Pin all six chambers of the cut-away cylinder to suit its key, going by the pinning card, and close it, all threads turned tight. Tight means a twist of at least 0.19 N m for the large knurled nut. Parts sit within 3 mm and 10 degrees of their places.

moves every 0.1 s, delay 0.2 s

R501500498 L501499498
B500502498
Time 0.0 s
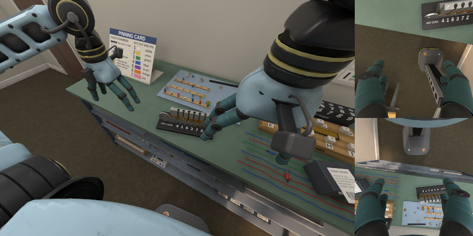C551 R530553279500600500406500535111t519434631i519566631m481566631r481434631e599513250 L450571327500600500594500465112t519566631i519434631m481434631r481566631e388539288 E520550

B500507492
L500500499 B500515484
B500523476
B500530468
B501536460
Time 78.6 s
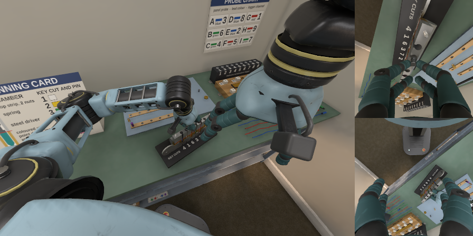C551 R532552280500600500406500534111t519434631i519566631m481566631r481434631e601512252 L513606330520594528419500559008t518511631i519487631m481490630r481510630e428573317 E520550

L500506499
hold
hold
hold
hold
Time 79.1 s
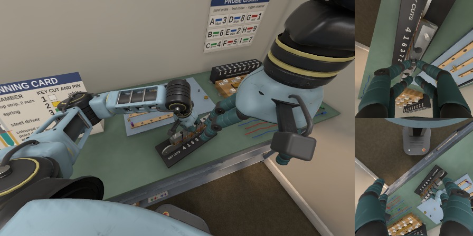C551 R532552280500600500406500534111t519434631i519566631m481566631r481434631e601512252 L513609330520594528419500559008t518511631i519487631m481491630r481509630e428574316 E520550

Lt500499500i500502499
Lt500499500i500499500
Lt500502500i500498500m500498500r500502500
Lt500504500i500496500m500495500r500505500
Lt500508500i500493500m500492501r500508501
Lt500506500i500496500m500492501r500507501
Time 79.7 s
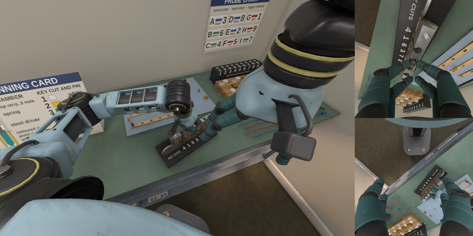C551 R532552280500600500406500534111t519434631i519566631m481566631r481434631e601512252 L513609330520594528419500559010t518512632i519486631m481491630r481509630e428574316 E520550

Lr500505501
Lr500503500
Lm500498500r500502500
hold
L500496499
L500489499
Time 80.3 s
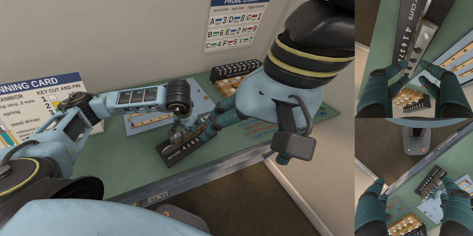C551 R532552280500600500406500534111t519434631i519566631m481566631r481434631e601512252 L513609330520594528419500559022t518519632i519481631m481482631r481518631e428574316 E520550

L497482504500497500500
L491478512500493500500
L481481524500489500500
L472489537500485500500
L465499546500482500500
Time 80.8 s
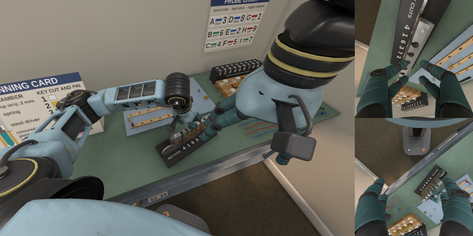C551 R532552280500600500406500534111t519434631i519566631m481566631r481434631e601512252 L512605332519594528418500557022t518519632i519481631m481481631r481519631e428572317 E520550

L462506551500480500500e478493493
L460511553500479500500
L459513554500479500500
L459514554501479500500
L459515554501479501500
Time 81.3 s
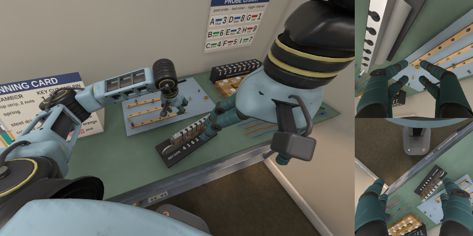C551 R532552280500600500406500534111t519434631i519566631m481566631r481434631e601512252 L498605351512594532406501533022t518519632i519481631m481481631r481519631e420569315 E520550

L459515554501479501500
L458515554501479501500
L458515554501479500500
L458515554501479500500
L460517552501479500500
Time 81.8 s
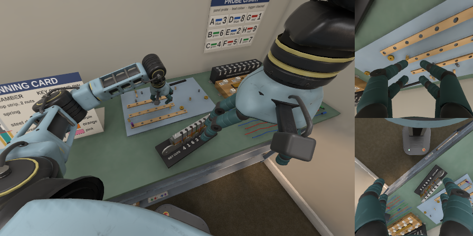C551 R532552280500600500406500534111t519434631i519566631m481566631r481434631e601512252 L483610371503594533400500508022t518519632i519481631m481481631r481519631e417569313 E520550

L462519550501479501500
L466523544501480501500
L472526536501483501500
L480527524501487500500
L489524513502491500500
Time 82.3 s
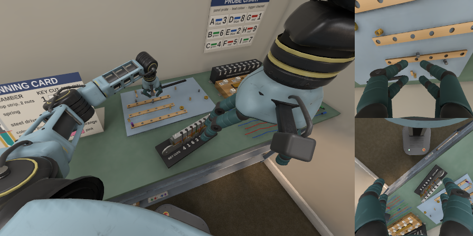C551 R532552280500600500406500534111t519434631i519566631m481566631r481434631e601512251 L466618394492594532403500477022t518519632i519481631m481481631r481519631e422570315 E520550

L495519505
hold
hold
hold
hold
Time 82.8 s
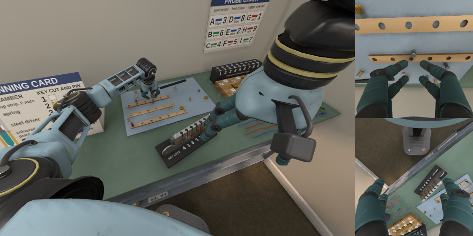C551 R532552280500600500406500534111t519434631i519566631m481566631r481434631e601512251 L461627399489594532406500467022t518519632i519481631m481481631r481519631e426572316 E520550

hold
L501508499
L501516500500500501500
L501520500
L500519499
L500513498
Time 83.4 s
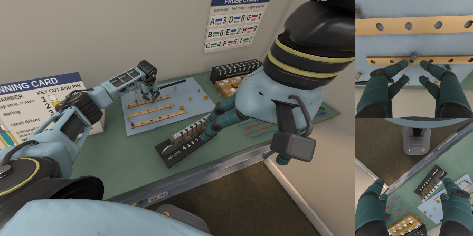C551 R532552280500600500406500534111t519434631i519566631m481566631r481434631e601512252 L461630399489594532406500467022t518519632i519481631m481481631r481519631e427573316 E520550

hold
hold
hold
hold
Lt500494500i500506500m500505500r500495500
hold
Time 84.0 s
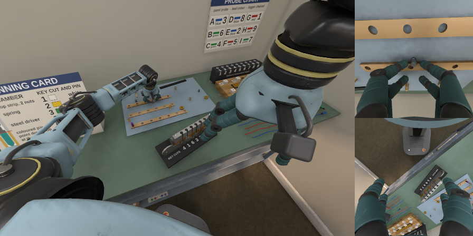C551 R532552280500600500406500534111t519434631i519566631m481566631r481434631e601512251 L461634399488594532406500467022t518519632i519481631m481481631r481519631e428575316 E520550

Lt500494500i500506500m500505500r500495500
Lt500498500i500502500
Lt500495498i500506498m500506498r500494498
Lt500491496i500512495m500511495r500489495
Lt500489495i500516493m500514494r500486494
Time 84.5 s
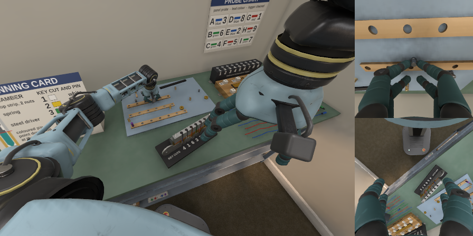C551 R532552280500600500406500534111t519434631i519566631m481566631r481434631e601512251 L461634399488594532406500467010t518513632i519486631m481486631r481513631e428575316 E520550

Lt500491497i500514494r500490496
Lm500507497
Lt500492497r500494497
Lt500493497i500513495m500505498r500495498
Lt500494497i500511495m500504498r500496498
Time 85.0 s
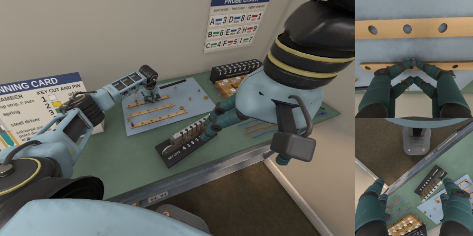C551 R532552280500600500406500534111t519434631i519566631m481566631r481434631e601512251 L461634399488594532406500467007t518511631i519488631m481494628r481506628e428575316 E520550

Lt500494498i500510496m500503499r500497499
L501495499t500495498r500498499
L501487499t500494498r500497499
L502476497500501499500
L504465495500504499500r500497499
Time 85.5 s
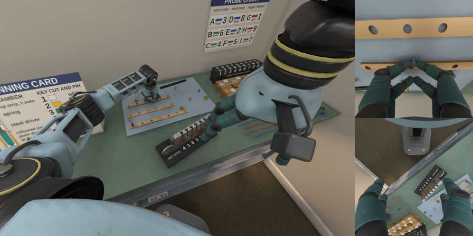C551 R532552280500600500406500534111t519434631i519566631m481566631r481434631e601512251 L461634399488594532406500467007t518511631i519488631m481493628r481506628e428575316 E520550

L511460486500508500500
L523460474500514500500
L534464461500518500500
L541470452500520500500
L544475448499521500500t500495498i500509496m500502499r500498499e489494497
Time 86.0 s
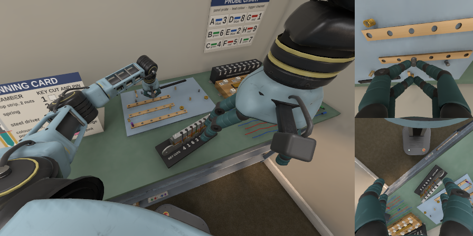C551 R530550278500600500406500535111t519434631i519566631m481566631r481434631e599511249 L463620394491594533403500474007t518511631i519488631m481493628r481507629e423570313 E520550

L546478446499522500500
L546480445499522500500
L547481444499522500500
L547482444499522500500
L547482444499522500500
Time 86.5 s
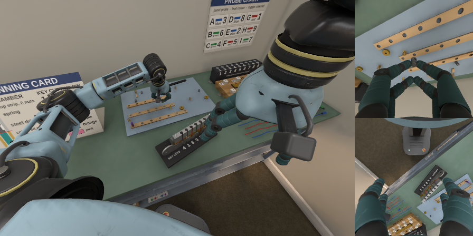C551 R532552280500600500406500534111t519434631i519566631m481566631r481434631e601512252 L482611377501594535400500502007t518511631i519488631m481493629r481507629e419569314 E520550

L547482444499522500500
L547482444499522500500
L547483444499522500500
L546485445499522500500
L543491448499521500500
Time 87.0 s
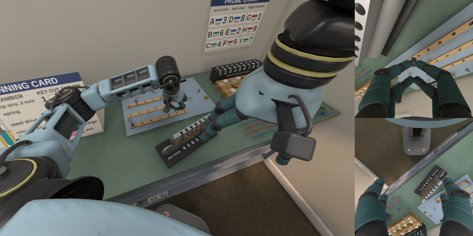C551 R532552280500600500406500534111t519434631i519566631m481566631r481434631e601512252 L502604354512594533406500534007t518511631i519488631m481493629r481507629e423569316 E520550

L538499454499518500500
L528508465499514500500
L518514478499510500500
L509515488t500494498i500510497m500503499r500497499
L503510495500503499500
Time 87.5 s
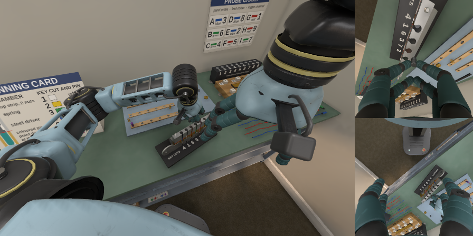C551 R532552280500600500406500534111t519434631i519566631m481566631r481434631e601512252 L516602337518594529417500555007t518511631i519488631m481493629r481507629e433571319 E520550

L501505497i500510496
hold
L500500498500501500500t500495498i500509496m500502499r500498499
Li500508497
Lr500499499
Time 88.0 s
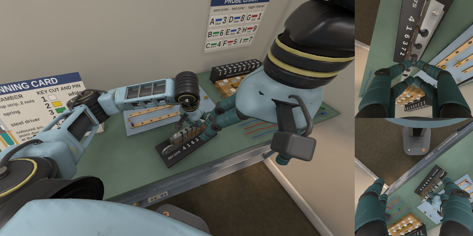C551 R532552280500600500406500534111t519434631i519566631m481566631r481434631e601512252 L519606334520594527419500559007t518511631i519488631m481493629r481506629e434573318 E520550

Lm500501499
L499500499
L498501499m500502499
L498503499i500509496m500503499r500497499
L499505499t500494498i500510496
L499506499m500503499
